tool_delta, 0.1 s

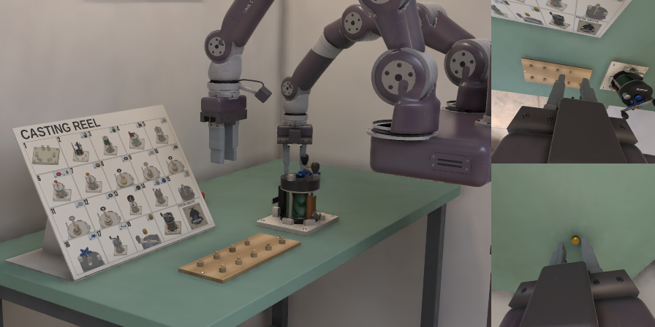R 139 450 2029, 1 100 -2, -100 1 8, 32. L -41 312 1524, 0 100 -1, 58 1 81, 32. Base. Camera 1348, 0 21 98, 100 -1 0

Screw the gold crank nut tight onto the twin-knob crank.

R498500510499499499500 L500500500500500500500 B500500500
